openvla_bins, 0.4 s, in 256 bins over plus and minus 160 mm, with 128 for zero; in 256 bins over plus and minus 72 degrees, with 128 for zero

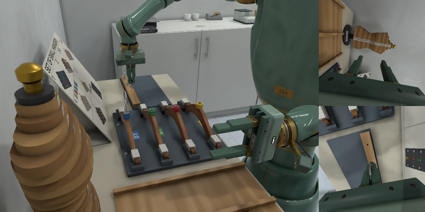R -114 -106 1024, 0 88 48, -96 13 -25, 3. L 115 70 488, -96 13 -24, 1 -87 -49, 52. Base. Camera 487, 0 -87 -49

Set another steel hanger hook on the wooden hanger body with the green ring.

151 138 55 128 131 130 1 128 128 128 128 128 128 121 128 128 128
